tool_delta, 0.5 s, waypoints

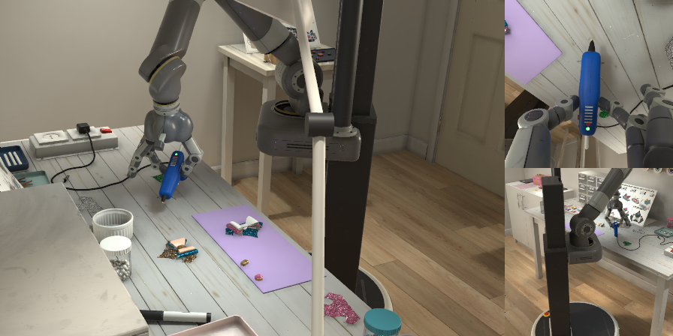R -167 634 1454, 5 96 27, -98 0 18, 28, tips 0 -27 175, 30 98 175, 0 24 177, -30 102 173. Base. Camera 1478, 2 39 92, 100 -4 0

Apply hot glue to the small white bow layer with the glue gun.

R529444478489497464485t500521492i500497501m500468486r500492504 B500500500
